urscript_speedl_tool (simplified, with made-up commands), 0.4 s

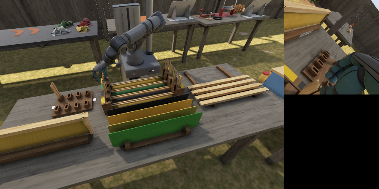R -238 427 574, -10 100 -2, -97 -10 -24, 17, tips 11 24 105, 18 54 106, 3 54 107. Base. Camera 613, -2 69 72, 100 3 0

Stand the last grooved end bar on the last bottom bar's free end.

speedl(in_tool([-0.068, 0.209, 0.005, -0.03, 0.01, -0.02]), a=5)
rq_move(188)
set_thumb([0.002, 0.002, 0.001])
set_index([0.000, -0.003, 0.001])
set_middle([0.000, -0.002, -0.003])
set_base([0.000, 0.000, 0.000])
